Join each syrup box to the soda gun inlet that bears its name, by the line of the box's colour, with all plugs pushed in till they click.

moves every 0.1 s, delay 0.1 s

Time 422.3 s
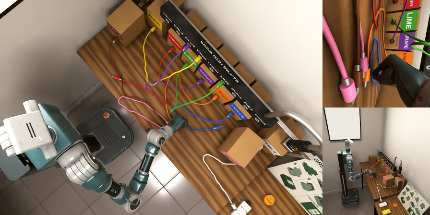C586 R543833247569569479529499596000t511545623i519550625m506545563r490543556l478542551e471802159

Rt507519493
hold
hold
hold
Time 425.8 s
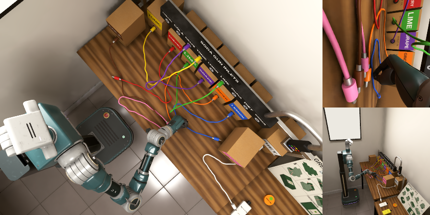C586 R542834247569569479529499596000t510542623i517552625m506544565r490542559l478540554e470802159

Rt505483501m500500507r500499505
Rt505486501i500506500r500500502
Rt506488501i500501500r500500501l500500501
Rt506490501r500500501
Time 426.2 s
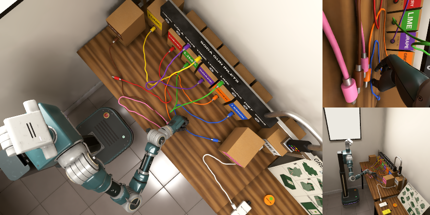C586 R543834247569569479529499596013t512528623i515569625m506544574r490540565l479539559e471802159

hold
R499499499t506493501
R501489498t507494501
R507478496e509491496
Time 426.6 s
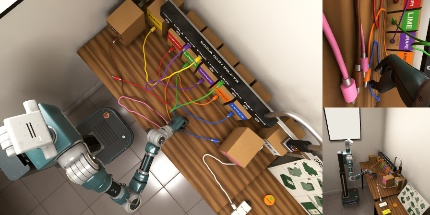C586 R543834247569569479529500596018t513523623i515569625m506544574r490540566l478539560e471801159

R524473490500501500500t502500501
R540477483500502500500t497505500
R551484479500503499500t496506500
R553492478500503500500t497505500
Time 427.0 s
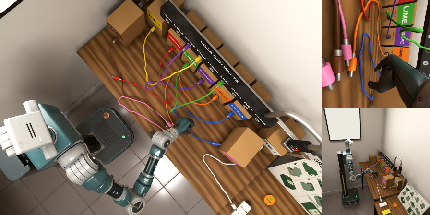C586 R552825243569569478531500595021t518520625i515569625m506544574r490540566l478539560e476796157

R552498479500503500500
R548503480500503499500t499501500
R537505484
R525504489500501500500
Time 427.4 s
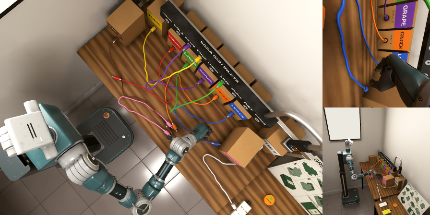C586 R575825233568569474535500594016t515525625i515569625m506544574r490540566l478539560e485789159

R512501494
hold
hold
hold
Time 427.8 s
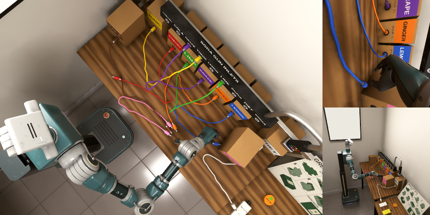C586 R580825231567569474536500593016t515525625i515569625m506544574r490540566l478539560e486788159

R499499501
hold
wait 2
R501503492500497500500
R504508484500494500500
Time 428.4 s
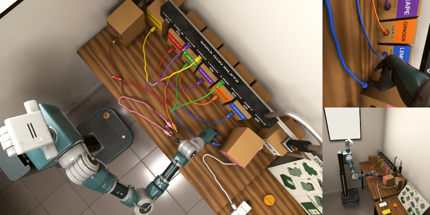C586 R580825231567569474535500594016t515525625i515569625m506544574r490540566l478539560e486788159

R506512477500491500500
R506515478501491500500
R505515484501494500500
R502513492
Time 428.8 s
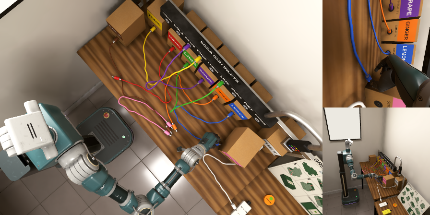C586 R583830224569570482526500597016t515525625i515569625m506544574r490540566l478539560e486781153

R499507498500499500500
R498503500
hold
hold
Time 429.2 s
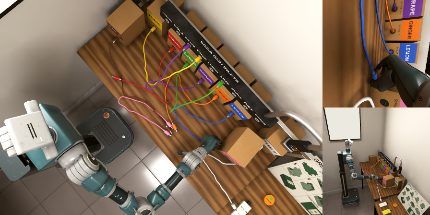C586 R584834221570570484523500597016t515525625i515569625m506544574r490540566l478539560e486780153

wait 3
Rt500505500i500496500
hold
Rt500505500i500495500
Rt500505500i500495500
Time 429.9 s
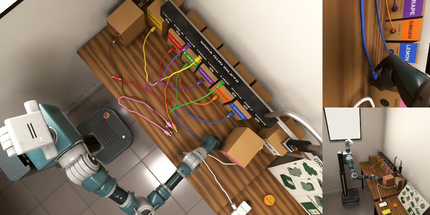C586 R584834221570570484523500597010t515529625i515566625m506544574r490540566l478539560e486780153

Rt500504500i500495500
Rt500505500i500495500
Rt501506498i501493498
Rt502520492i503481492m500500498r500500498l500500498
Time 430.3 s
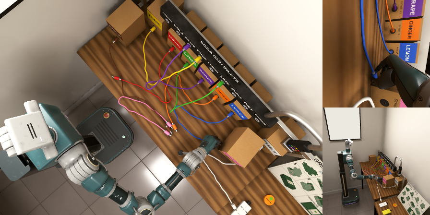C586 R583834222570570484523500597005t515532625i515562626m506544574r490540566l478539560e486780153

Rt504532485i506470485m500500497r500500497l501500497
Rt504535483i507468483m500500497
Ri507468483m500500497r500500497l501501497
Rm500500497r500500497
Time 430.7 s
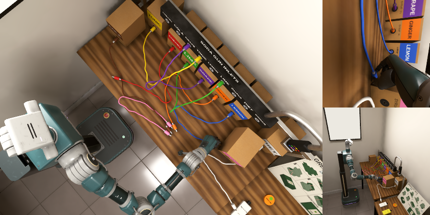C586 R584834221570570484523500597003t515534624i516560625m506544571r490540563l479539557e486780153

R495493502m500500497l500500498
R490482505i507467483m500500497r500500497l500500498
R487468512500501500500
R485458522499502500500m500500497r500501497l500501498
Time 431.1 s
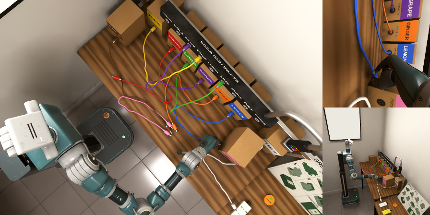C586 R582830223570570484523500597003t515534624i516560625m506545568r490540559l479540554e486779152

R485451528
R485448529500500499500
R485447526500498499500m500500497r500501499l500501499
R484446525
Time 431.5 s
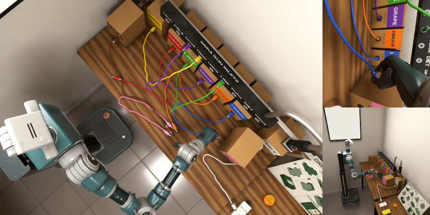C586 R576808235570569483524500597003t515534624i516560625m506545565r490541557l478541552e490775153

R483447526500496500500
R483448527500494500500r499501499l500500499
R482450529500491500500
R480452532500488500500
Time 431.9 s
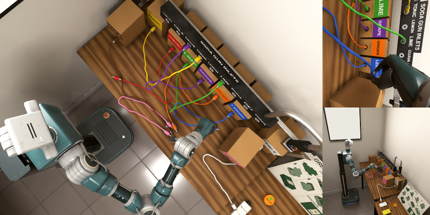C586 R570789244571569487518500598003t515534624i516560625m506545563r490542556l478541551e494773157

R479455534500485500500
R479457536500482500500
R478460537500479500500
R478462537500479500500
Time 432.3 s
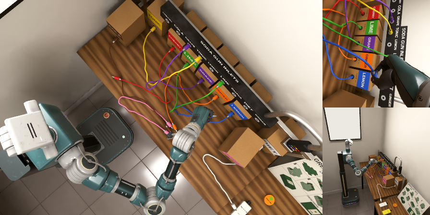C586 R562770261572569505493500600003t515534624i516560625m506545563r490542556l478541551e502770168

R480467538501479500500
R482472541501479500500
R485481543500479500500
R487489545500479500500
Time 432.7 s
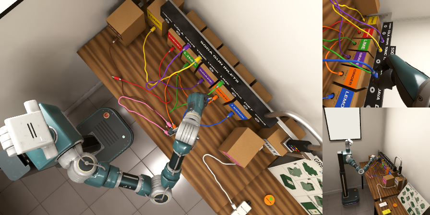C586 R556759275569569523468500595003t515534624i516560625m506545563r490542556l478541551e507769178

R490496547500479500500
R492500547501480500500
R493501540501483500500
R494502530500487500500
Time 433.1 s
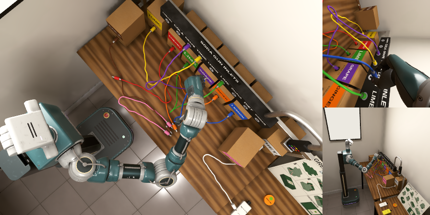C586 R552758295559569542443500582003t515534624i516560625m506545563r490542556l478541551e512769195

R496501517500492500500
R497500508
hold
hold
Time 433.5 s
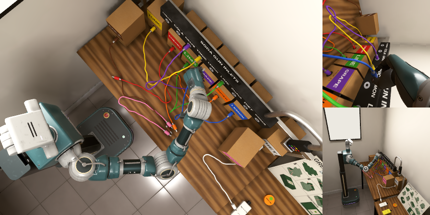C586 R551759302554569547435499576003t515534624i516560625m506545563r490542556l478541551e512769203

hold
hold
hold
hold
